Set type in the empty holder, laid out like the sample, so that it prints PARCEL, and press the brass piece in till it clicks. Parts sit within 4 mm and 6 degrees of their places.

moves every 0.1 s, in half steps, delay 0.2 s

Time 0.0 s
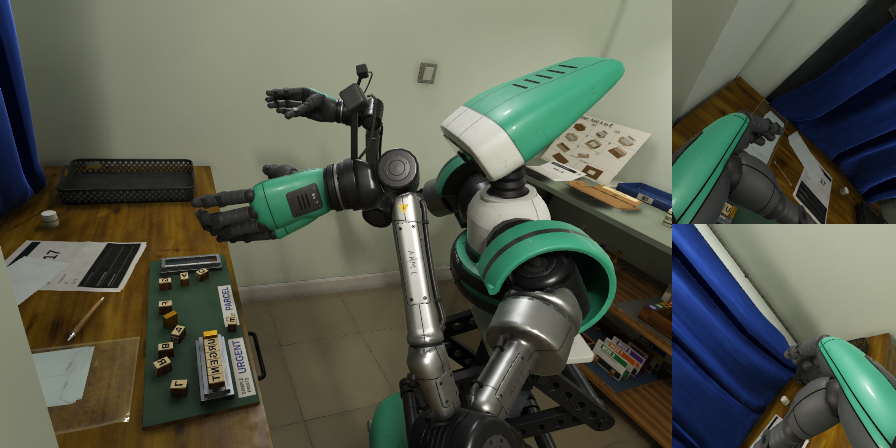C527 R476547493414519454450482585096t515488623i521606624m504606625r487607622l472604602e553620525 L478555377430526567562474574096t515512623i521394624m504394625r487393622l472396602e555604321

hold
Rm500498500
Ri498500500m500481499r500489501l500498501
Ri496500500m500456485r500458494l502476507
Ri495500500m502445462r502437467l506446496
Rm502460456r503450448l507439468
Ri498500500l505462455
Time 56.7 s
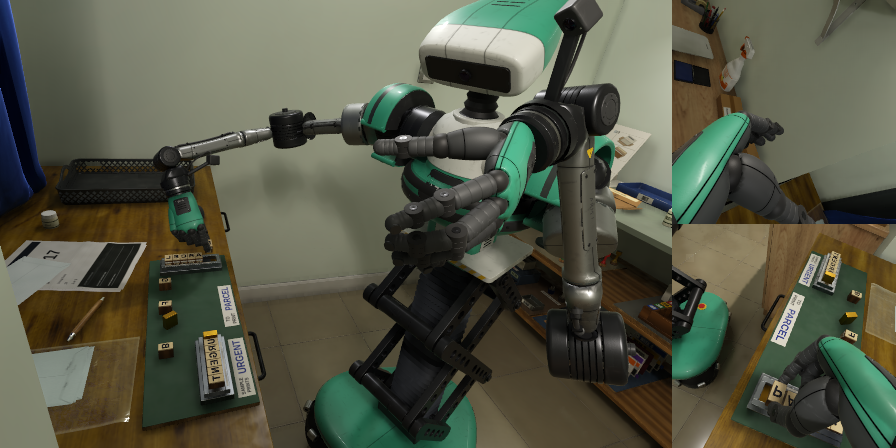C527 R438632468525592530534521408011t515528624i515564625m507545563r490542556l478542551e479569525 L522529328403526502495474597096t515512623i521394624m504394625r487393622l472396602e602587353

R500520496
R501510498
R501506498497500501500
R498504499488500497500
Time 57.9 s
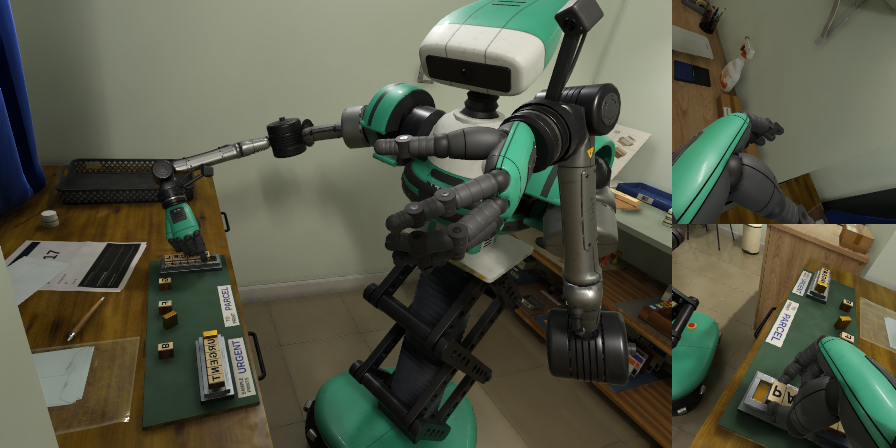C527 R437640467533594513535501406011t515528624i515564625m507545563r490542556l478542551e479574519 L522529328403526502495474597096t515512623i521394624m504394625r487393622l472396602e602587353

hold
R498498499t500508498i501493498
Rt501500500i500499500
R500496500t500499500i500501500
Rt500498500i500501500
R500496500t500498500i500502500
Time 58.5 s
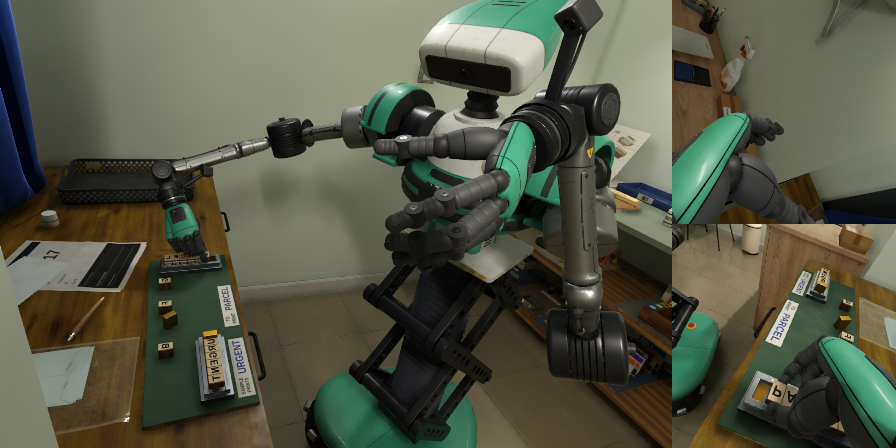C527 R437640467533594513535501406012t516528624i515565625m507545563r490542556l478542551e479574519 L522529328403526502495474597096t515512623i521394624m504394625r487393622l472396602e602587353

R500494500t500498500i500502500
R501480494498504503500t500493500i500508500m500500502r500500503l500498503
R503466483495510509500t499489500i500513500m500499507r500499504l500499503
R505458459489522519500m500498508r501497505l501498506
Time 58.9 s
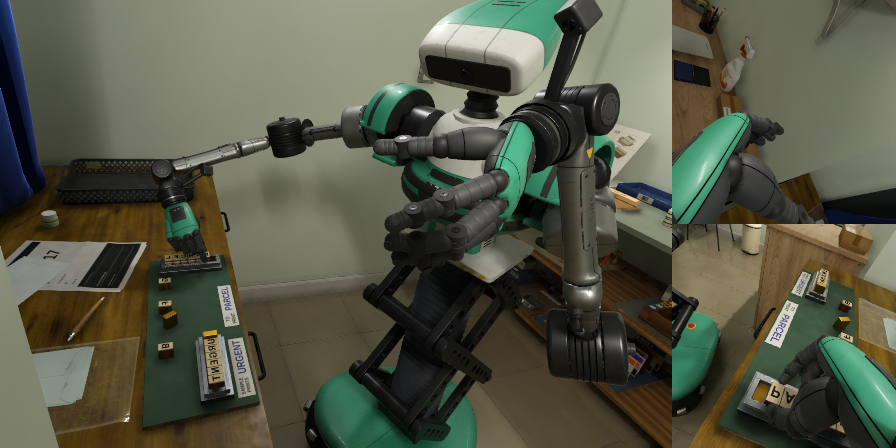C527 R437639467533594513535501406015t516525624i515566626m507545563r490542556l478542551e479574520 L522529328403526502495474597096t515512623i521394624m504394625r487393622l472396602e602587353

R510460434484534532500m500499507r500499505l501500503
R514470413480546542500m500500504r500500504l500500503
R518482402480554546500m500501503r500501503l500500502
R516490405482550538500r500500502
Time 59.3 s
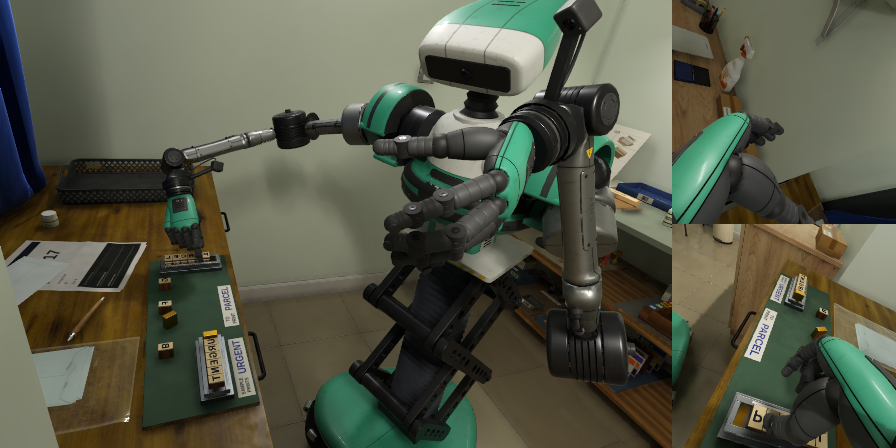C527 R437632458520598503521498402032t515515624i515579626m507543571r490540562l478540556e482569531 L522529328403526502495474597096t515512623i521394624m504394625r487393622l472396602e602587353

R514496416487544527500r500500502
R510500423491540523500l500500501
R509502424495538520500e486512473
R510502427498536520500
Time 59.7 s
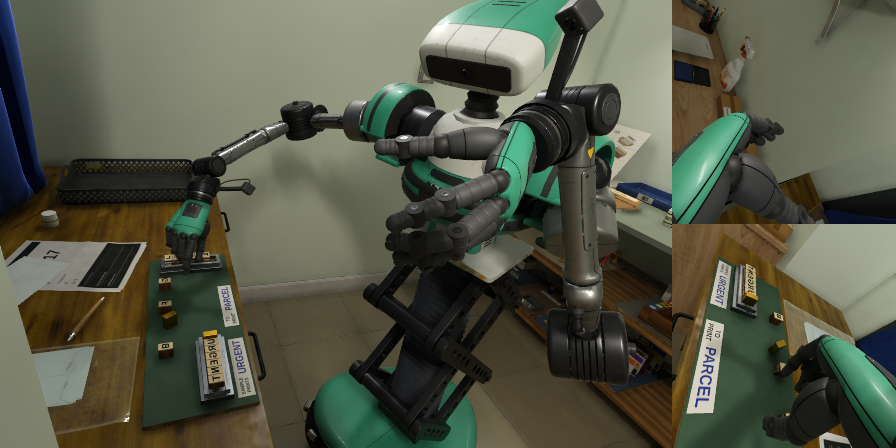C527 R438629441494599490491490401033t515514624i515580626m507544574r490540565l478540558e485566538 L522529328403526502495474597096t515512623i521394624m504394625r487393622l472396602e602587353

R507504428500536521500l501499501
R506506427501538522500
R506508422504540525500
R506506430505538524500
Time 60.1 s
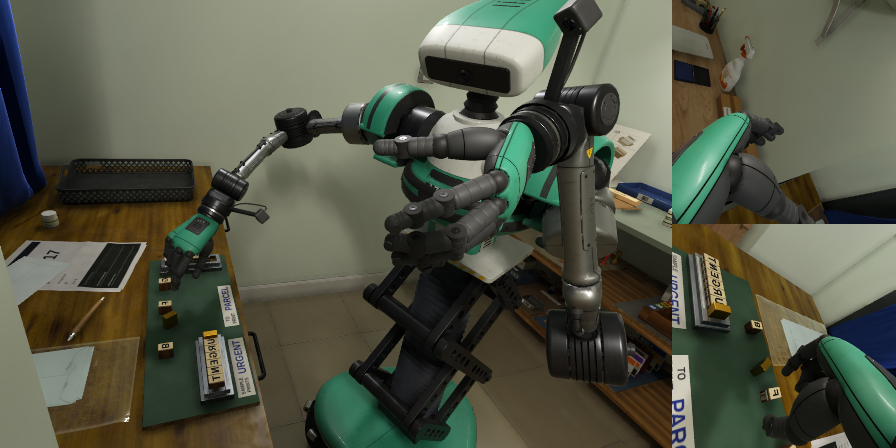C527 R440630424476597492464484408033t515514624i515580626m507544574r490540566l478540559e482571530 L522529328403526502495474596096t515512623i521394624m504394625r487393622l472396602e602587353

R505502456503524515500
hold
hold
hold
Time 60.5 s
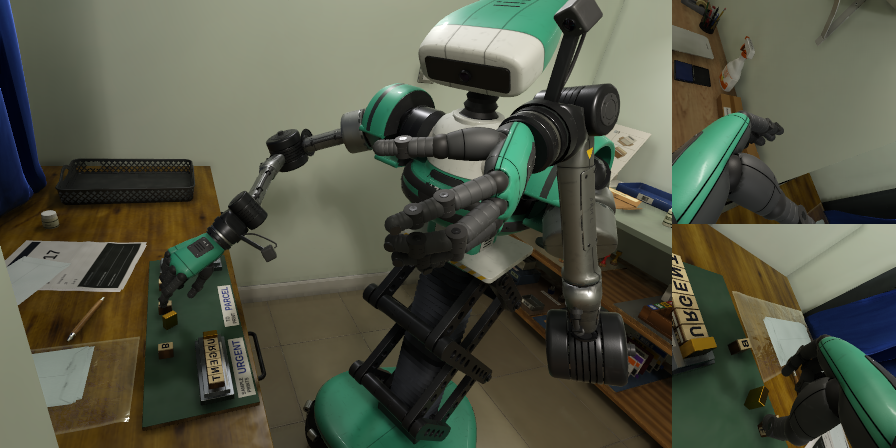C527 R441631410462592502446479418033t515514624i515580626m507544574r490540566l479539560e481582515 L522529328403526502495474596096t515512623i521394624m504394625r487393622l472396602e602587353

hold
R485514494514504492500t500504500i500496500
R471526490526508483500t500505500i500495500
R471532490524508482500t500505500i500495500
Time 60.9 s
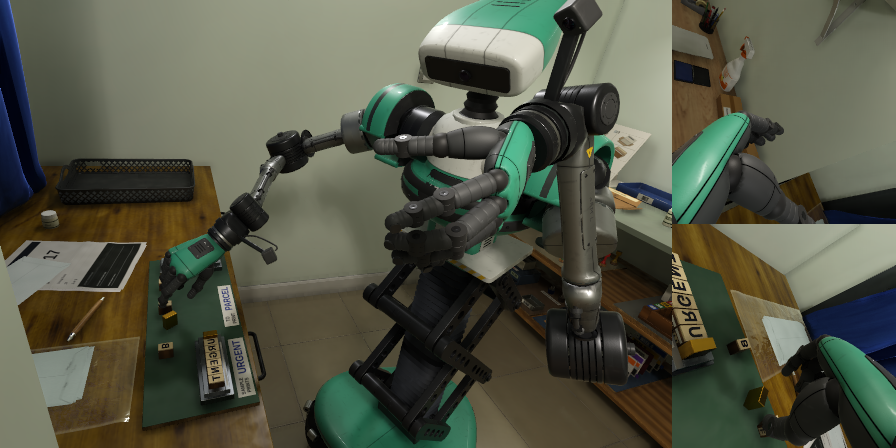C527 R441631411461592502446479419033t515514624i515580626m507544574r490540566l479539560e481582514 L522529328403526502495474597096t515512623i521394624m504394625r487393622l472396602e602587353

R481536493517506487500t500504500i500494500
R491532499t500504500i500494500
R497524501503500499500t500504500i500494500
R501514503t500504500i500494500
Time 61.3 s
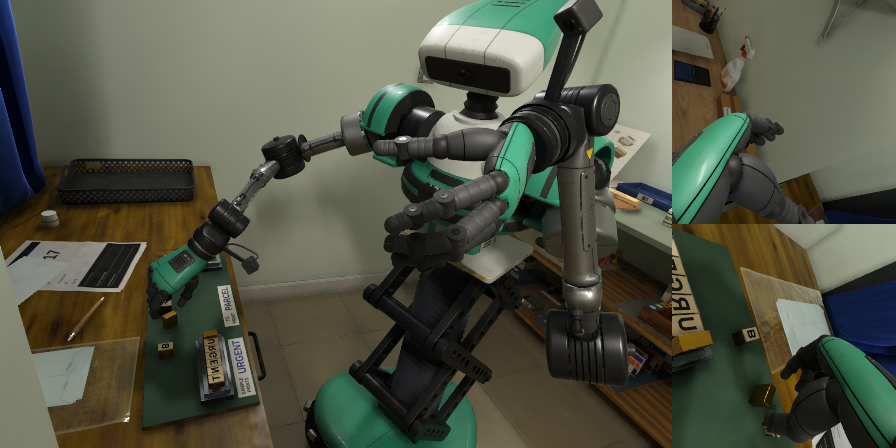C527 R436638409472594519440499420025t515519624i515574626m507544574r490540566l479539560e480583504 L522529328403526502495474596096t515512623i521394624m504394625r487393622l472396602e602587353

Rt500504500i500494500
Rt500504500i500494500
Rt500505500i500494500
Rt500502500i501494500
